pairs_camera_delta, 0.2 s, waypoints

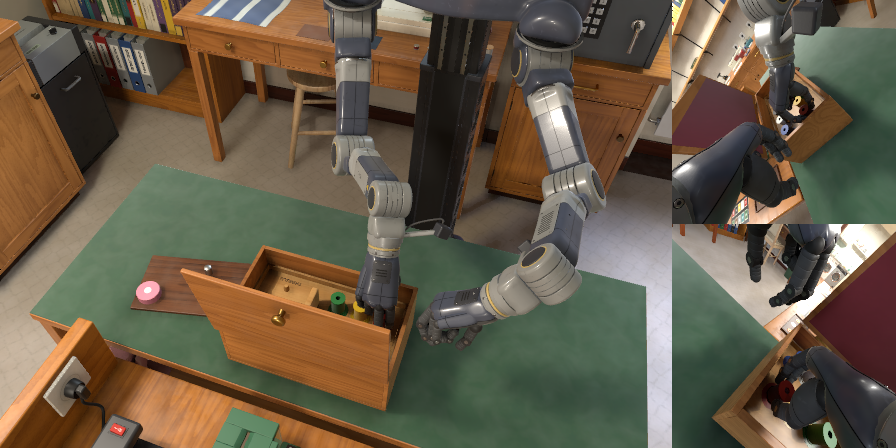R 95 178 1089, 2 66 75, -18 74 -65, 21, tips 14 28 124, 24 63 125, 6 65 126, -10 43 56, -22 42 51. L 192 199 962, -5 80 60, 93 25 -25, 30, tips 15 -24 124, 24 -70 126, 6 -69 125, -10 -40 66, -22 -39 60. Base. Camera 1040, -2 -67 -75

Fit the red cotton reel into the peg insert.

R: position x=+0 y=+3 z=+4 rotation rx=+0.0 ry=+0.1 rz=+0.1 grip=-15 thumb thumb_x=+0 thumb_y=+9 thumb_z=-2 index index_x=-1 index_y=-3 index_z=-1 middle middle_x=+0 middle_y=-6 middle_z=-2 ring ring_x=+0 ring_y=-1 ring_z=+0 little little_x=+1 little_y=-1 little_z=+1 | L: grip=-1 thumb thumb_x=+0 thumb_y=+0 thumb_z=+0 middle middle_x=+0 middle_y=+1 middle_z=+0 ring ring_x=+0 ring_y=+0 ring_z=+0 little little_x=+0 little_y=+0 little_z=+0 | base forward=+0 left=+0 turn_left=+0.0
